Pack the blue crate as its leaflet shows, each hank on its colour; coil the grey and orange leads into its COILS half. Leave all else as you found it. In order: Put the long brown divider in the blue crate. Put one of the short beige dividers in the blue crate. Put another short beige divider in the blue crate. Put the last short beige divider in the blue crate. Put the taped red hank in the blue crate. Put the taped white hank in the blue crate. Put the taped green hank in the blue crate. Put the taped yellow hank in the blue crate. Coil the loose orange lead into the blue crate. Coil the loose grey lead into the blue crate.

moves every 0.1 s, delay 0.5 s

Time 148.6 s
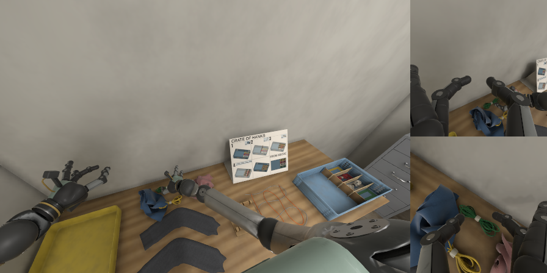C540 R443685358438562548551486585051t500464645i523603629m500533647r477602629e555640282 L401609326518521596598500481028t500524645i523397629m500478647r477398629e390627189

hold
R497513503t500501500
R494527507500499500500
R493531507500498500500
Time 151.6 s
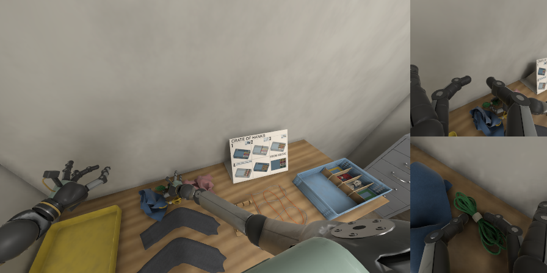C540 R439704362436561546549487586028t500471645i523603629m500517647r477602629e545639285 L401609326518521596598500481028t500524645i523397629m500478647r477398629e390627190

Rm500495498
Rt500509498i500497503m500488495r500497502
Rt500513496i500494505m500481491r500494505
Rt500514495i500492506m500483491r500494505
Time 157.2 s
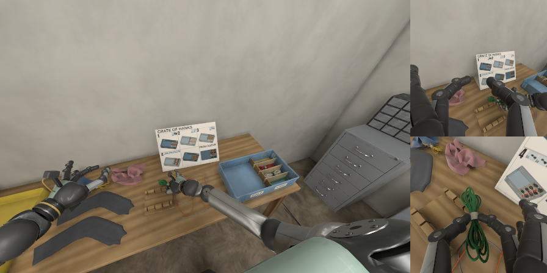C540 R446688358437562546549486586010t500477645i523580644m500505645r477581644e557640281 L401609326518521596598500481028t500524645i523397629m500478647r477398629e390627189

hold
hold
hold
hold
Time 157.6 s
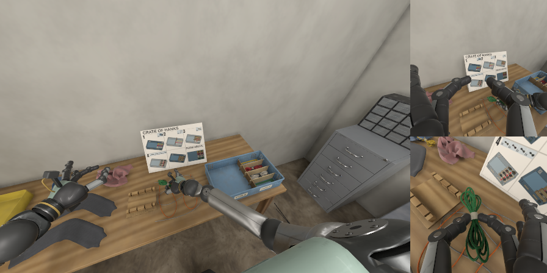C540 R445687358437562546549486586010t500477645i523580644m500505645r477581644e556640282 L400609326518521596598501481028t500524645i523397629m500478647r477398629e389627189

hold
hold
hold
hold
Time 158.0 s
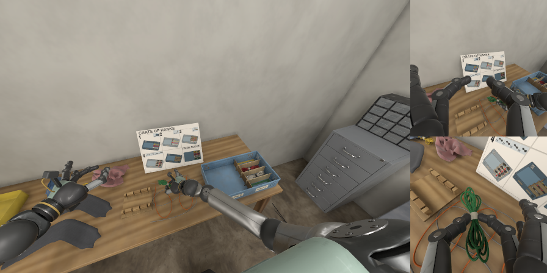C540 R445688358437562546549486586010t500477645i523580644m500505645r477581644e557640282 L400609326518521596598500482028t500524645i523397629m500478647r477398629e390627189

hold
hold
R519481489500499501500
R537464479499498502500
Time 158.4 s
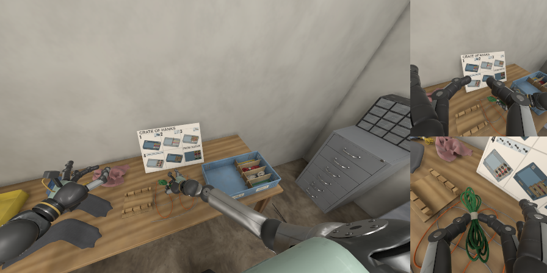C540 R446687358437562546549486586010t500477645i523580644m500505645r477581644e558640282 L401609326518521596598500481028t500524645i523397629m500478647r477398629e390627189

R548461476499498502500t500507498m500493497r500499500
R550466480499497501500t500508497i500499501m500491496r500498501e548491491
R551474487498494499500t500509497m500489495r500498501e547484501
R553480493497492497500t500510496i500498501m500487494r500498501e546478509
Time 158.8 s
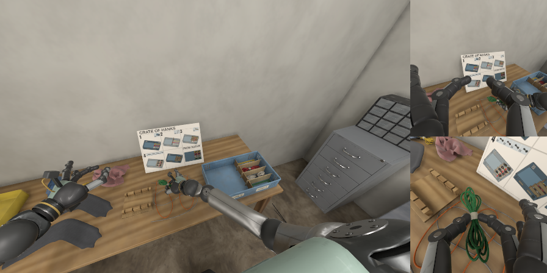C540 R446688358437562546549486586010t500477645i523580644m500505645r477581644e558640282 L401609326518521596598500481028t500524645i523397629m500478647r477398629e391627189

R558487498496489495500t500511496m500485493
R562494502496487493500t500513496m500484492
R565499506496486493500t500512496r500499500
R566502507496486493500
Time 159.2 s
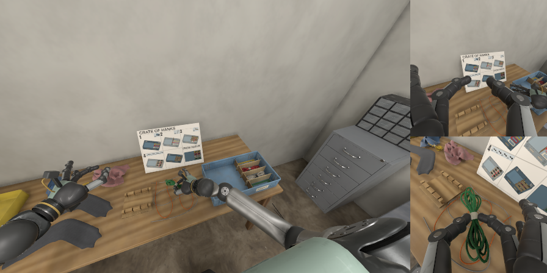C540 R464673349434561544547488587010t500477645i523580644m500505645r477580644e577638276 L401609326518521596598500481028t500524645i523397629m500478647r477398629e390627190

R566503508496486492500
R566503509496486492500
R566503510496487493500
R565503510496487493500
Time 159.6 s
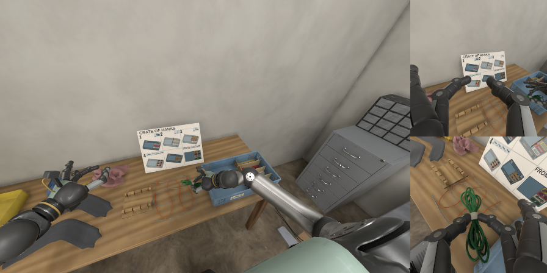C540 R488667348433568531533489594009t500478645i523578645m500505645r477579645e597627280 L400609326518521596598500481028t500524645i523397629m500478647r477398629e390627189

R564503510496486492500e513464521
R561502510496486492500e510458527
R560500511496488491500e506458526
R559498512498490489500e501464524
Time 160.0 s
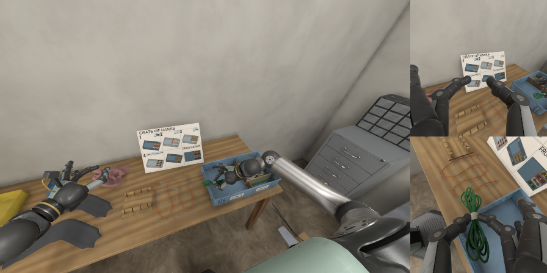C540 R517669351436576514512492599009t500478645i523578645m500505645r477578645e611612285 L400609326518521596598500481028t500524645i523397629m500478647r477398629e390627189

R562495514500492484500e499467521
R564493517501494480500e496470520
R560491518502495479500e494475518
R553490518502495480500e491480518
